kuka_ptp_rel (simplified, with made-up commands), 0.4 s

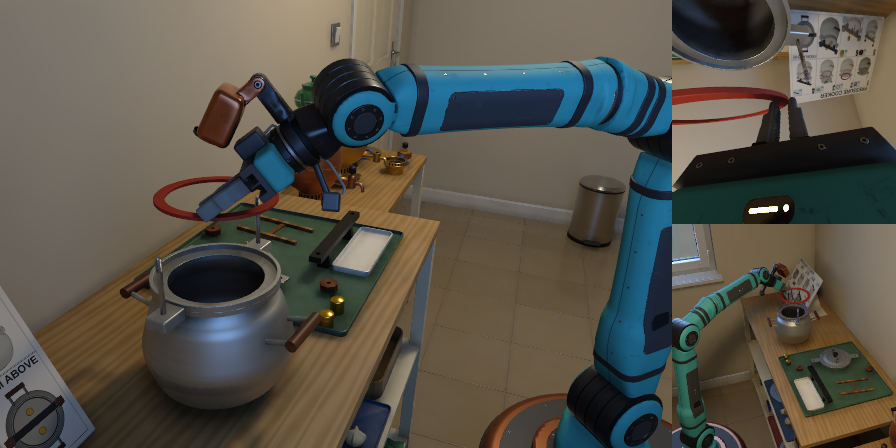R joints -35 1 89 -18 40 26, 726 406 319, 74 27 -61, -31 95 4, 13. Camera 414 994 601, 22 -88 -42, -97 -26 4

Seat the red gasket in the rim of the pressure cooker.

PTP_REL {A1 -0.66, A2 0.31, A3 6.02, A4 -2.83, A5 -6.09, A6 3.06}
GRIP(0.0)
